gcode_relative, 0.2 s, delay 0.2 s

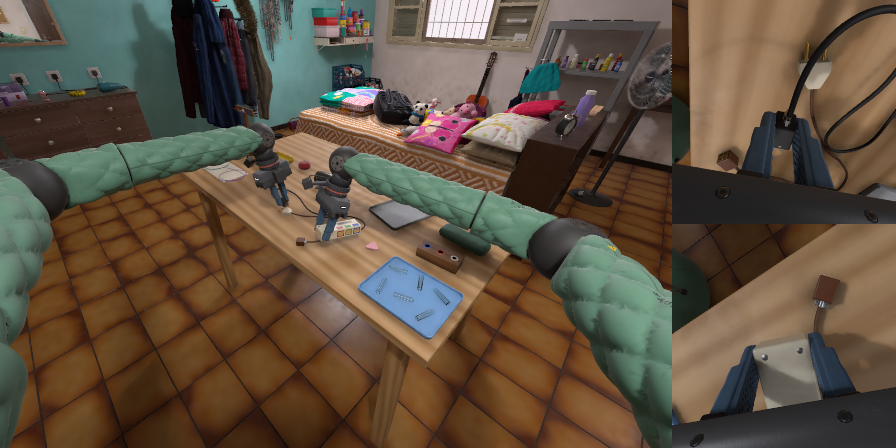R 792 184 64, -26 27 -93, 79 61 -4, 44. L 912 346 82, 3 -21 -98, 86 -50 13, 17. Camera 152 21 566, 80 15 -58, 19 -98 0

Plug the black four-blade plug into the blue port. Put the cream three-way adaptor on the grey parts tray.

T1 G91 G1 X15.4 Y-1.9 Z5.1 A0.7 B2.6 C-7.7 S33.6
T2 G91 G1 X10.0 Y-6.4 Z11.5 A0.7 B-5.9 C0.4 S0.0
